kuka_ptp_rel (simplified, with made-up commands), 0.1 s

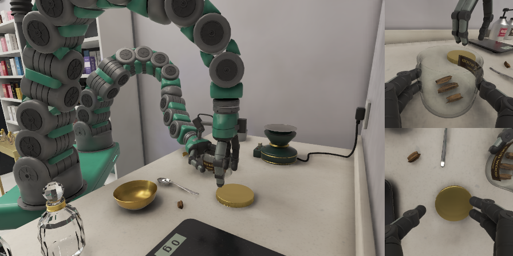R joints 14 7 6 23 -11 22 -75, 541 -389 73, 0 0 -100, 49 87 0, 71, tips 0 -47 145, 12 41 147, -12 42 147. L joints -28 12 24 33 116 14 -106, 548 -240 25, 36 -90 -24, -93 -37 0, 85, tips 0 51 146, 12 -51 147, -12 -50 147. Camera 411 -890 317, 10 96 -25, 99 -11 -3

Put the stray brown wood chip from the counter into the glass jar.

R: PTP_REL {A1 0.94, A2 -0.34, A3 -0.55, A4 0.33, A5 0.95, A6 -0.13, A7 3.28}
R: GRIP(57.3)
R: SET_thumb({thumb_x 0.0, thumb_y 3.9, thumb_z 0.0})
R: SET_index({index_x 0.0, index_y 2.5, index_z 0.0})
R: SET_middle({middle_x 0.0, middle_y -1.6, middle_z 0.0})
L: GRIP(70.3)
